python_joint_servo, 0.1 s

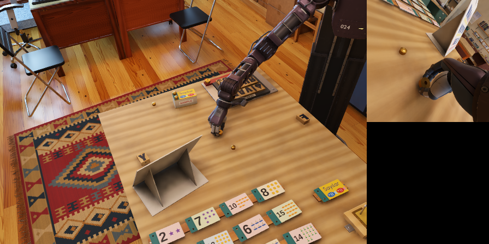R joints 39 35 -14 44 37 -47 -1, 600 -434 15, 0 0 -100, 96 -28 0, 21, tips 13 21 104, 20 55 105, 5 55 105, -8 34 48, -18 34 44. Torso joints 773. Base. Camera 1515 -167 1005, -65 -31 -70, -37 93 -7
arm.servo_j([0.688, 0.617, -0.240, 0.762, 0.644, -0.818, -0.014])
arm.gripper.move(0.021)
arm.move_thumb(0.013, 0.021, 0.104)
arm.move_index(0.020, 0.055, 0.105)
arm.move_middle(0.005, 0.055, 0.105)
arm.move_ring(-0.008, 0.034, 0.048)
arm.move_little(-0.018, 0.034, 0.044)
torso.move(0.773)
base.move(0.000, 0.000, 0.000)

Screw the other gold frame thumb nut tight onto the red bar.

arm.servo_j([0.672, 0.637, -0.235, 0.838, 0.635, -0.869, 0.023])
arm.gripper.move(0.006)
arm.move_thumb(0.014, 0.033, 0.101)
arm.move_index(0.019, 0.049, 0.103)
arm.move_middle(0.005, 0.050, 0.103)
arm.move_ring(-0.008, 0.035, 0.048)
